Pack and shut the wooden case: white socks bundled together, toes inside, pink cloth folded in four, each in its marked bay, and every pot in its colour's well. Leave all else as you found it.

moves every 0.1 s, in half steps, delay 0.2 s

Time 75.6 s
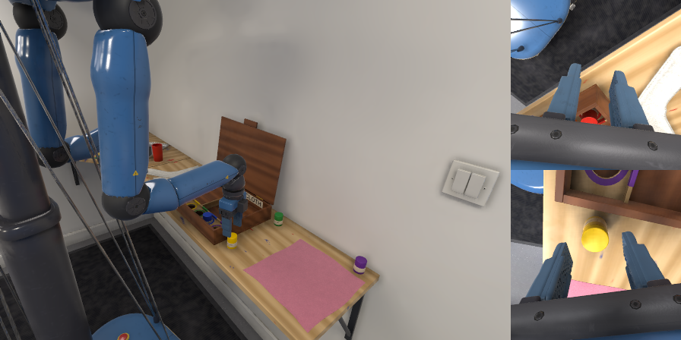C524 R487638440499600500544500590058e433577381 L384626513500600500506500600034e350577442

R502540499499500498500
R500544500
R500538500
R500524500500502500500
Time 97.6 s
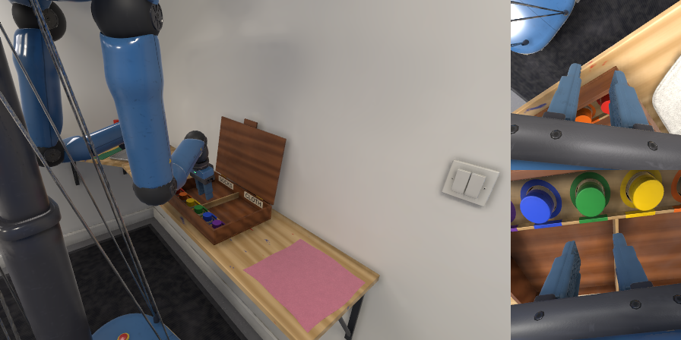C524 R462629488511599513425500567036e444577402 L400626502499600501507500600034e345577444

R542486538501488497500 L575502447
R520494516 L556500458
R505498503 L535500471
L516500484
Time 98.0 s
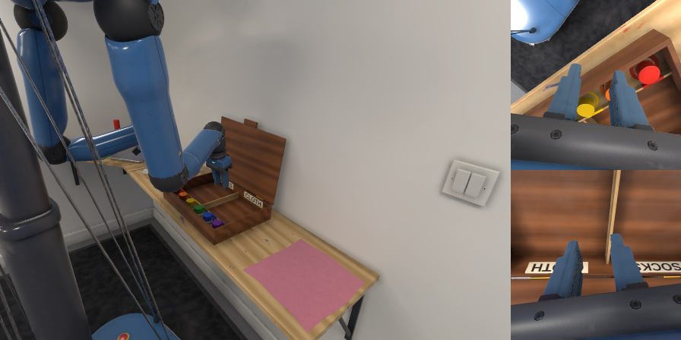C524 R472625498510598514419500559034e448575412 L416626490500600501508499600034e347577450

hold
L501502502
hold
hold
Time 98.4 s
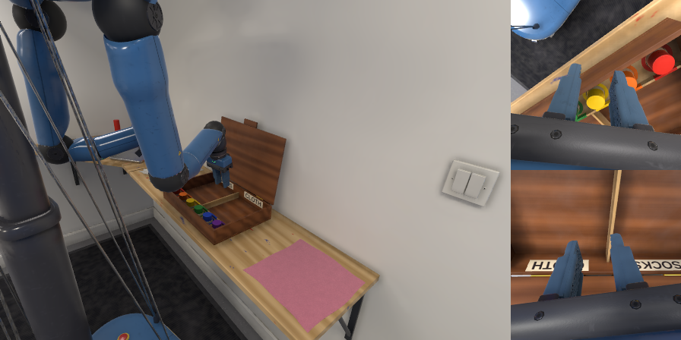C524 R472625498511598514419500559034e448575412 L418626488500600500508500600034e348578451

hold
L501502497
hold
hold
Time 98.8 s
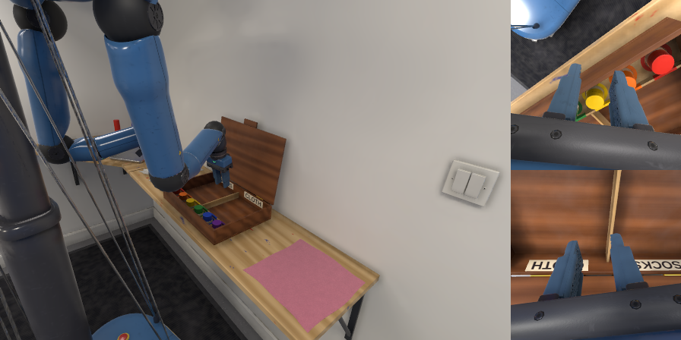C524 R472625498511598514420500559034e447575412 L419626488500600500508500600034e348578451

hold
B501502499
B503509497
B505519494
B508529490
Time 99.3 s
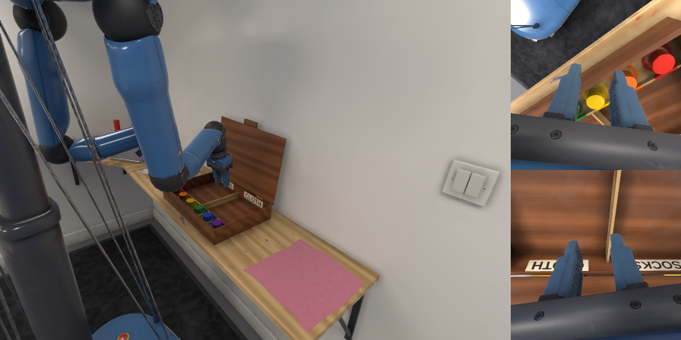C524 R472625498511598515420500560034e447575413 L419626489500600500508500600034e348578453

B510537487
B513545485
B515552483
B516557481
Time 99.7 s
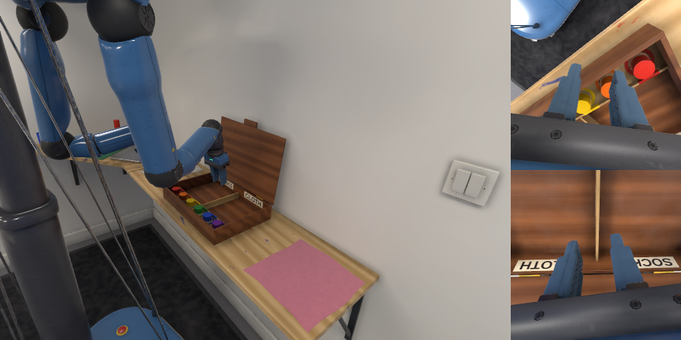C524 R466625506511598514422500562034e437575424 L412626499500600500512500599034e339578467

B517560480
B518562479
B518562479
B518561479
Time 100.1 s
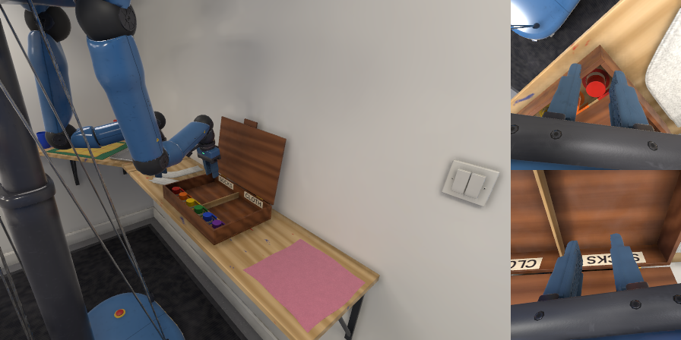C524 R456625523512598513426500567034e421575443 L402626519500600500518500598034e327578493

B517559480
B516555482
B514549484
B512542485
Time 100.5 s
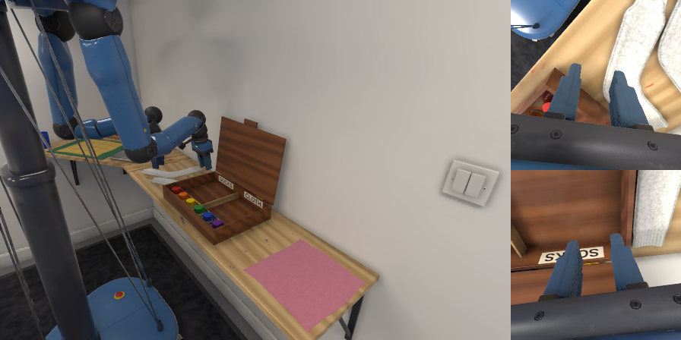C524 R446625542513598512430500571034e407575463 L392626541500600500524500597034e316578518

B509534488
R503502495 B507526492
B504516495
hold
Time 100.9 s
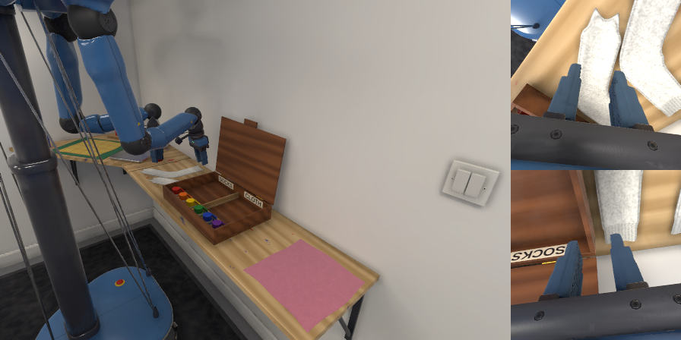C524 R440625554514598512433500574034e399575475 L386626556500600500528500596034e310578534

hold
hold
hold
hold
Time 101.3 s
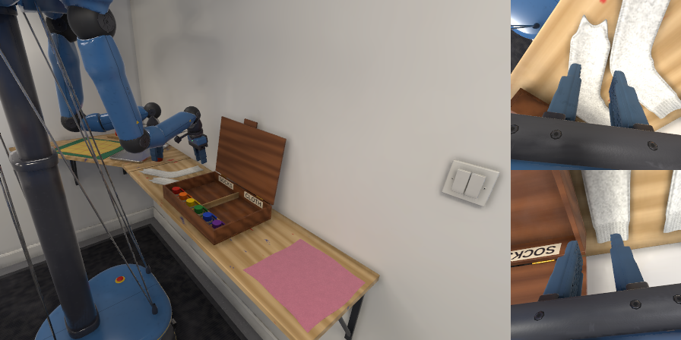C524 R440625556514598512433500575034e398575476 L386626558500600500528500596034e309578535

hold
R499520515501500497500 L500520500
R502540525503498497500 L503540495500498500500
R504562537504496494500 L504562492
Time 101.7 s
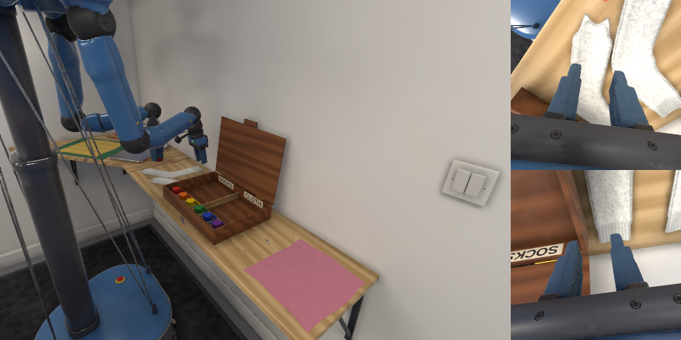C524 R440626556514598512433500575034e398575477 L386626558500600500528500596034e309578535

R505578545506496494500 L506580492500498500500
R504588537505498496500 L504588494
R502586525503500497500 L504586499
R500570513 L502570499
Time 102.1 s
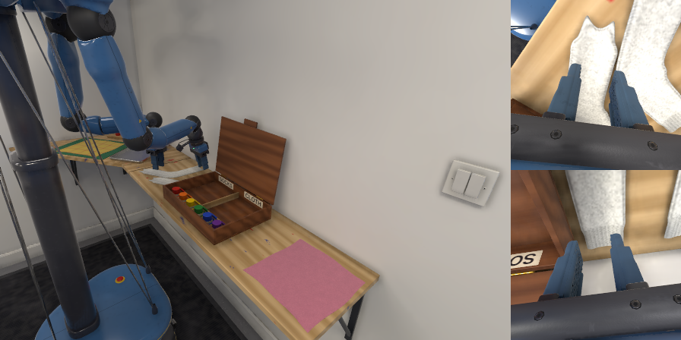C524 R441640564517597515432500573034e400573483 L387641556500600500527500596034e310578536

R499548503 L499548498
R499524498 L499524498
hold
hold
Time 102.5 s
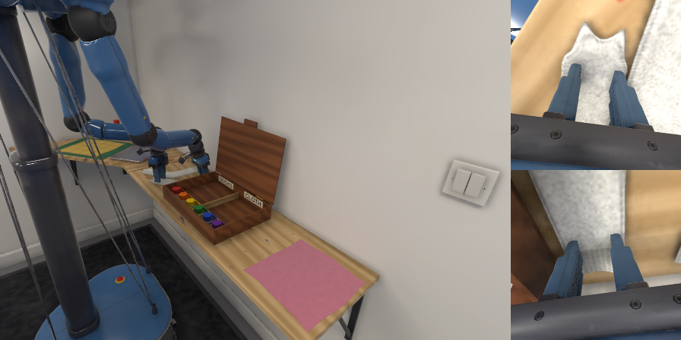C524 R441653567518597516432501573034e402572487 L387654556500600500527500596034e312578536

L498508501
hold
hold
hold
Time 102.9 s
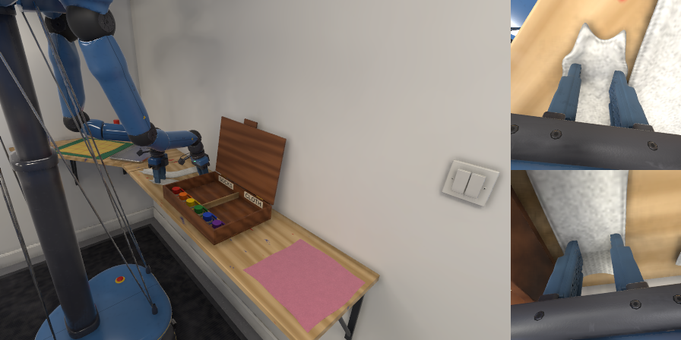C524 R441653567518597517432500573034e401572487 L387654556500600500527500596034e312578536

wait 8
R499508498
R499510498500500500493 L498508501500500500493
hold
hold
R500510500498500501493 L498508501500500500493
hold
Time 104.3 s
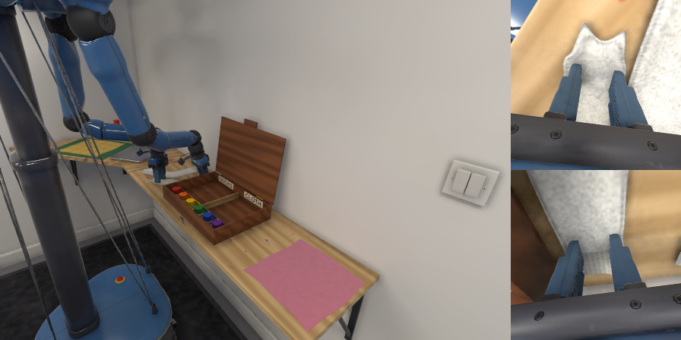C524 R441653567519597517432500573027e401572487 L387654556501600500527500596028e312578536

R499510498500500500493 L500508500501500502493
hold
R501510497500500500495 L499508503498500501495
hold
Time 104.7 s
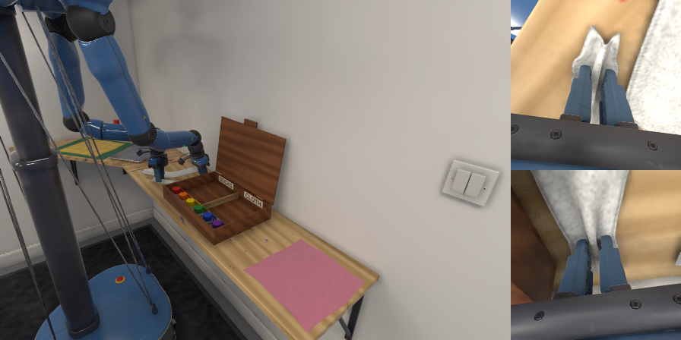C524 R441653567519597517432500573014e401572487 L387654555500600500527500596014e312578536

R499510498498500501497 L498508501500500500497
hold
R499510498498500501497 L498508501500500500497
hold
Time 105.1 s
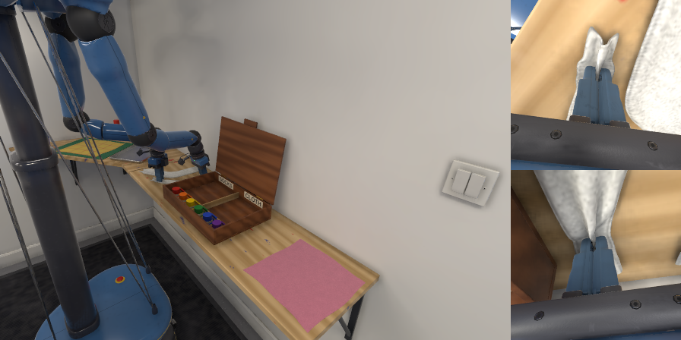C524 R441653567519597517432500573004e401572487 L387654556501600500527500596004e312578536

hold
R499510498500498500504 L500508500501500502504
hold
hold
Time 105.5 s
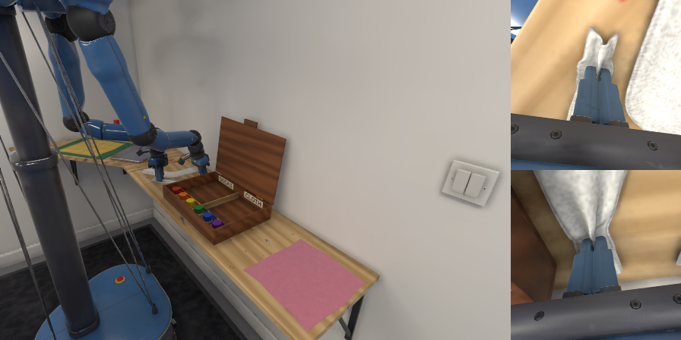C524 R441653567519597517431501573003e401572487 L387654556500600500527500596004e312578536

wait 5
R500484500 L499482503
R496458508 L496456508500498500500
R475446532 L476446529
R449450555 L449452555
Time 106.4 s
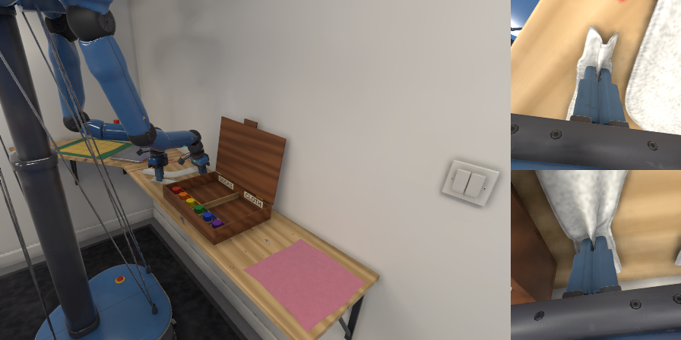C524 R441650567519597517431500573003e401573485 L387651556500600500527500596004e310578536

R430470574 L429472577
R421494584 L417498587500502500500
R429520577501502502500 L424522580
R444538561501502502500 L441538564
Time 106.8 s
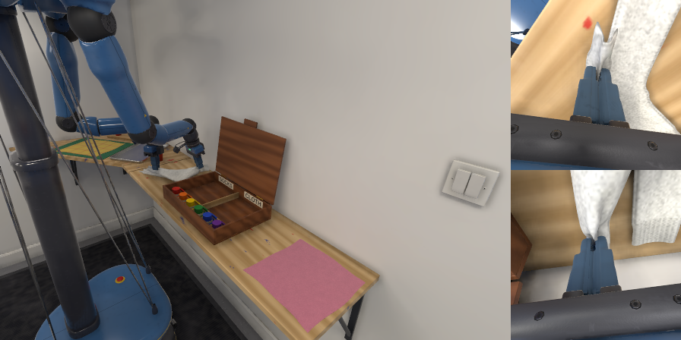C524 R429641580519597517431501573003e398568497 L375642569501600499526500596004e305577530

R469548534 L466548537
R491546511500500500527 L489546512503500501526
R500530500 L498530501
hold
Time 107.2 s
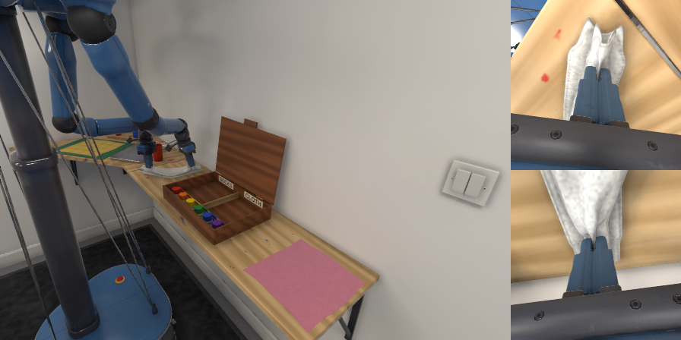C524 R419649591519597516432501573003e397561510 L365650581501600499527501596004e307577528

hold
hold
hold
hold
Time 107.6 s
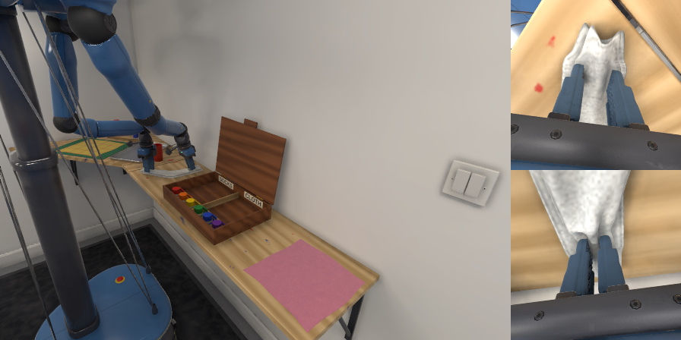C524 R419651591519597516432501573026e397560511 L364652581501600500527500596030e307577528

hold
hold
R499480498 L502478499500496500500
R504456492500498500500 L502458499500490500500
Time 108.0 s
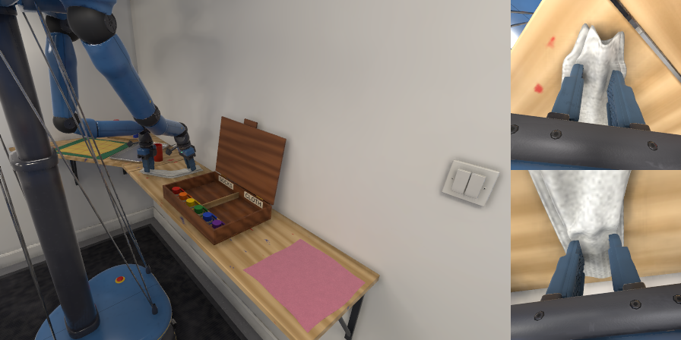C524 R419651591519597516432501573030e397560511 L365652581501600500527500596030e307577528

R514448466498490501500 L508464497500470500500
R525450437494482500504 L515480495498450501530
R536462412492476501500 L519490494498438501500
R545474394490472501507 L519494494500432500500
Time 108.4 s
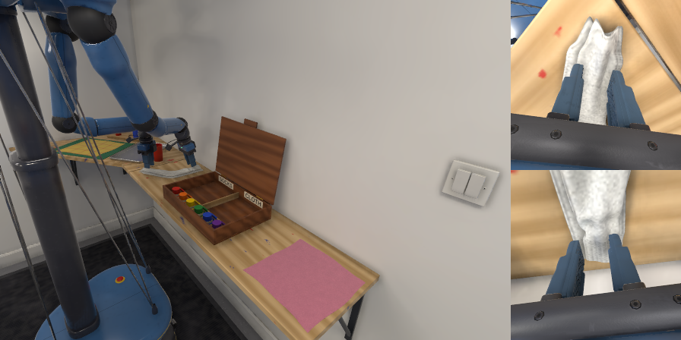C524 R421642586518597516428502570030e397568498 L366645581501600500510500599030e307577528

R547482387490468501500 L521496495500432500500
R546482385489468499509 L521498495500430500500
R546482385489468499500 L520500496500430500500
R546482385490468501503 L518498496500430500500
